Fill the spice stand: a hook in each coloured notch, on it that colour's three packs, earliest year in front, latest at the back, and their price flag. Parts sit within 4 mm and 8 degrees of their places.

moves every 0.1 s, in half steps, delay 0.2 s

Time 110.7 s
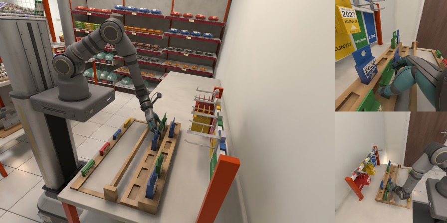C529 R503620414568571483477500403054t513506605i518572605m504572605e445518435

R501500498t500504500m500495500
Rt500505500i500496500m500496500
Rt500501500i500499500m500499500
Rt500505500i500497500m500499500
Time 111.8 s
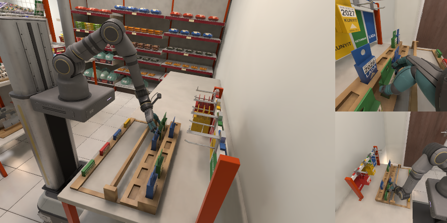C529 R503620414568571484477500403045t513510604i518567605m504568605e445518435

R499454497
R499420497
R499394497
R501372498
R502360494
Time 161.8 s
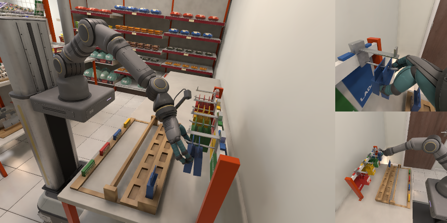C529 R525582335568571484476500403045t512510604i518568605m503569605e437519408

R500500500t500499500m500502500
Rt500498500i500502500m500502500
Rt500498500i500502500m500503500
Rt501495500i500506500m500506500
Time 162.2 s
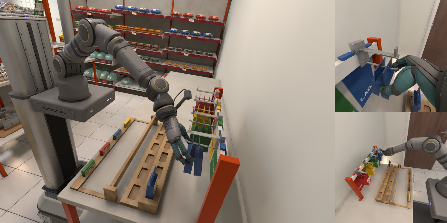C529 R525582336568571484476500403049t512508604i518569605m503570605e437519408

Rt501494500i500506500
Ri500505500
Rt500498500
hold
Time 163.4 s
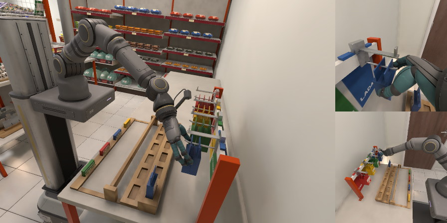C529 R524582336568571483476500403061t512502604i518576605m503576605e436517409

R412522498
R411554485
R420576478
R428582475
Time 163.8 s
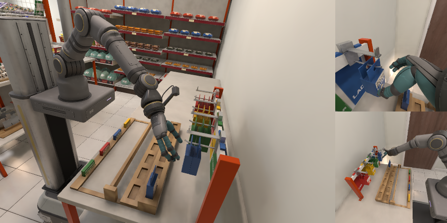C529 R512582337568571483476500403061t512502604i518576605m503576605e432511413

R444570479501500498500
R461552484501498498500
R478532491
hold
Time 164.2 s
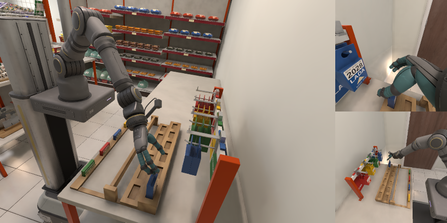C529 R501594333568571483476500403061t512502604i518576605m503576605e430512408

hold
hold
hold
hold
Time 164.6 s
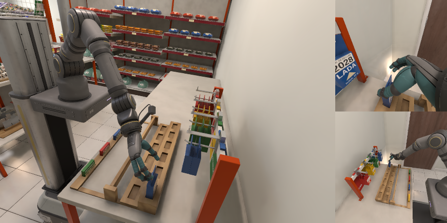C529 R499597333569571484477500403061t512502604i518576605m503576605e429513406

R500518500
R500538500
R500562500
R500576500
R500572500
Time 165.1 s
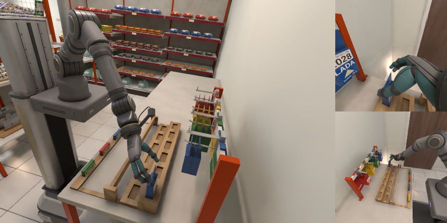C529 R499601333569571484477500403061t512502604i518576605m503576605e430515404

R501560503t500504500i500497500m500497500
R499538502t500506500i500491500m500495500
R499522502t500506500i500495500m500495500
Rt500506500i500495500m500495500
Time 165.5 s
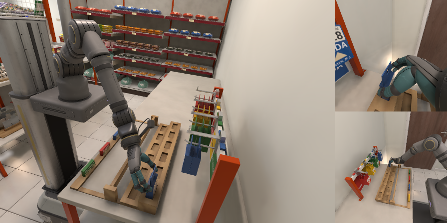C529 R499611333569571484477500403056t512505604i518573605m503574605e432521400

Rt500505500i500496500m500495500
Rt500501500i500499500m500498500
Rt500504500i500497500
Rt500509500i500495500m500499500
Rt501512499i500493499m500498499
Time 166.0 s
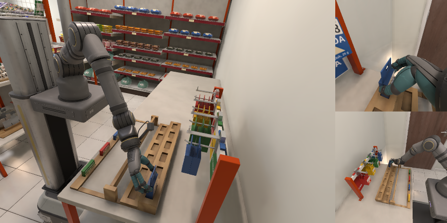C529 R499612333569571484477500403046t513510604i518569605m503569605e432521399

hold
Rt501512499i500492499m500495499
Rt500511499
hold
Rm500496500
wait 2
R501482498
R501462498
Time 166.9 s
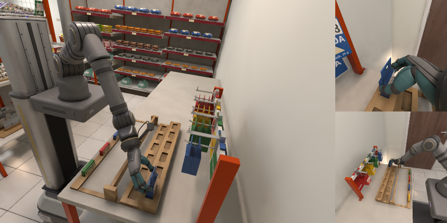C529 R499612333569571484477500403045t513511604i518568605m503569605e432521399

R501432498
R501408498
R501390498
R504378500
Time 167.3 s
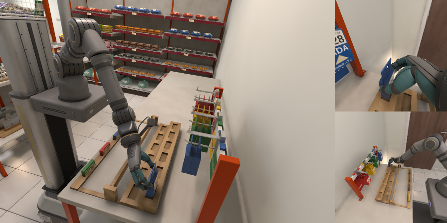C529 R499605333569571484477500403045t512511604i518568605m503569605e431517402

R520380510e494452571
R539388521e508466575
R563418531e521488559
R581448536
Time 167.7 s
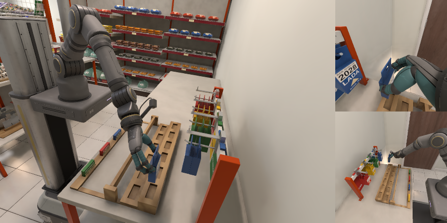C529 R501587333568571484477500403045t512511604i518568605m503569605e429509413

R577476530
R562492517
R539498505
hold
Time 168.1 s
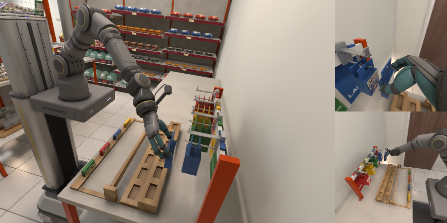C529 R513580338569571484477500403045t512511604i518568605m503569605e433510416

hold
hold
hold
hold
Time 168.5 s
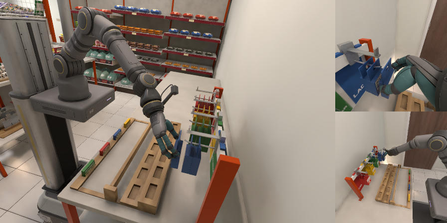C529 R515580338569571484477500403045t512511604i518568605m503569605e434511415

R516500498
R535502495
R547506491
R550508488
R546506489
R539504490
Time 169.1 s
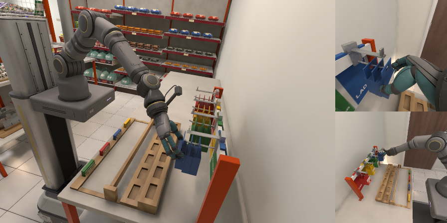C529 R520581337569571484477500403045t512511604i518568605m503569605e436515412

R528502494500500500500t502511499i499492500
hold
hold
hold
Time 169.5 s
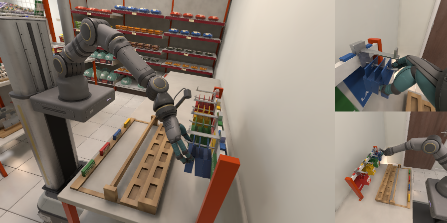C529 R526582335568571484477500403045t513511604i518568605m503569605e438519409

hold
R493500501
R487500501t500509499i500494499m500497499
R487502501t500503500i500498500m500499500
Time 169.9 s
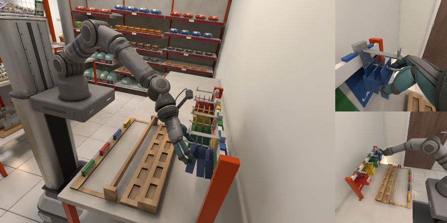C529 R526582335568571484477500403045t513511604i517568606m503568605e438519409

Rt500499500i500501500m500501500
R496502500t500499500i500501500m500502500
Rt500498500i500502500m500502500
Rt500498500i500502500m500503500
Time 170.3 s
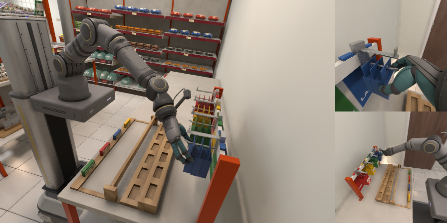C529 R524582336569571484477500403048t513509605i517569606m503569605e438518410

Rt500494500i500506500m500505500
Rt500494500i500506500m500506500
Rm500504500
hold
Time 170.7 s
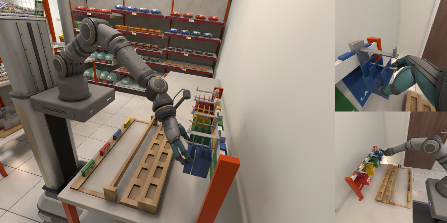C529 R524582336568571484477500403055t513505605i517573606m503574605e438518410

hold
hold
R486496503
R470490505
R450484510
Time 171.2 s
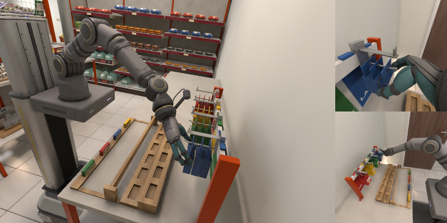C529 R524582336568571484477500403062t513502605i517576606m503576605e438518410

R443478513
R445480512
R453484509
R469492507
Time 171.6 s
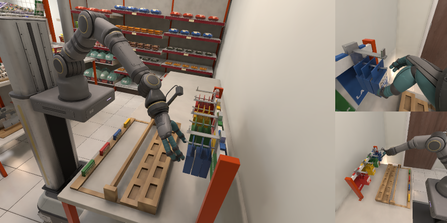C529 R516579338569571484477500403062t513502605i517576606m503576605e434512414

hold
hold
hold
hold
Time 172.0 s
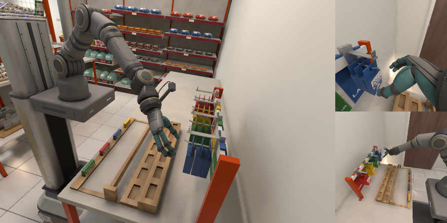C529 R513578339569571484477500403062t513502605i517576606m503576605e432509416

B499500500
B491500500
B476499500
B460499500
B450499500
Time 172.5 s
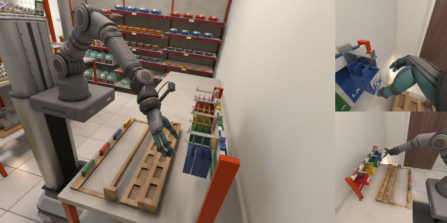C529 R511579339568571484477500403062t513502605i517576606m503576605e428509417

B448499500
B453499500
B465499500
B481499500
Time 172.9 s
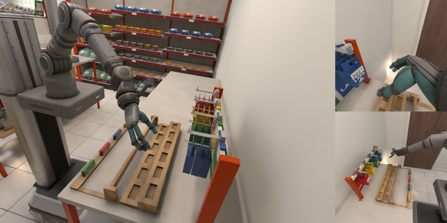C529 R490578343569571484477500403062t513502605i517576606m503576605e408509421

hold
hold
hold
hold
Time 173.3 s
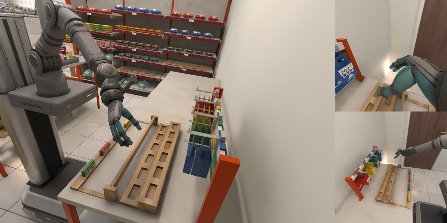C529 R484578345568571484477500403062t513502605i517576606m503576605e403509422

hold
hold
R488512512500500496500t500499500i500502500m500502500
R474524526498500490500t500496500i500505500m500505500
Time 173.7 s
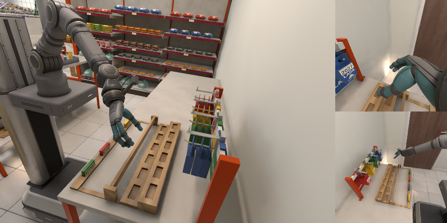C529 R484578345568571484477500403062t513502605i517576606m503576605e403509422

R458540543497500486500
R448548557496500483500
R443556565496500479500
R436564577495500474500
